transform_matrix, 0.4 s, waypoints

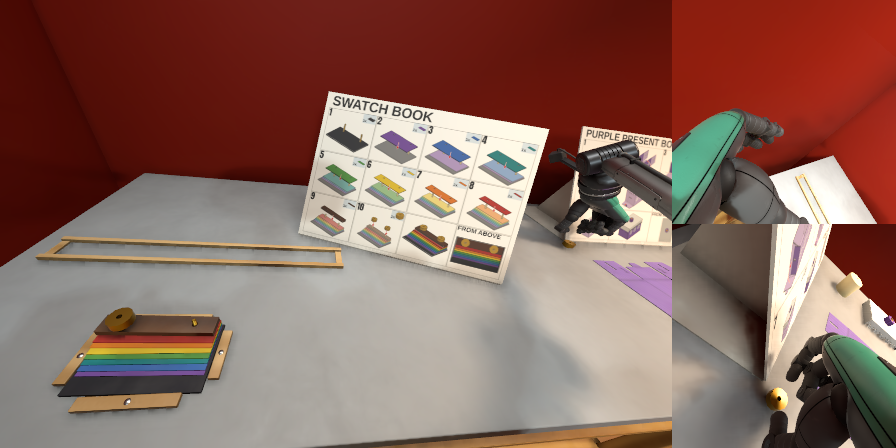R 483 -790 34, -1 1 -100, -22 -98 0, 19, tips 17 23 106, 17 71 107, 7 43 74, -10 40 66, -21 39 60. L 238 329 386, 80 -49 -36, -48 -87 10, 96, tips 15 12 123, 21 -106 124, 4 -106 125, -13 -107 122, -28 -104 102. Base. Head -20 14. Camera 257 -32 308, 75 -33 -57, -32 -94 13
right matrix: 0.976 -0.216 -0.014 0.483 -0.216 -0.976 0.006 -0.790 -0.015 -0.003 -1.000 0.034; gripper: 0.019; thumb: 0.017 0.023 0.106; index: 0.017 0.071 0.107; middle: 0.007 0.043 0.074; ring: -0.010 0.040 0.066; little: -0.021 0.039 0.060
left matrix: 0.365 -0.483 0.796 0.238 -0.093 -0.869 -0.485 0.329 0.926 0.104 -0.362 0.386; gripper: 0.096; thumb: 0.015 0.012 0.123; index: 0.021 -0.106 0.124; middle: 0.004 -0.106 0.125; ring: -0.013 -0.107 0.122; little: -0.028 -0.104 0.102
base: 0.000 0.000 0.000
head: -0.350 0.250

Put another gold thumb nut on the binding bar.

right matrix: 0.973 -0.231 -0.008 0.471 -0.231 -0.973 -0.005 -0.796 -0.007 0.007 -1.000 0.012; index: 0.017 0.070 0.107; middle: 0.007 0.043 0.073; ring: -0.010 0.041 0.065; little: -0.021 0.039 0.059
left matrix: 0.365 -0.483 0.796 0.238 -0.092 -0.869 -0.485 0.329 0.926 0.104 -0.362 0.386
head: -0.348 0.250
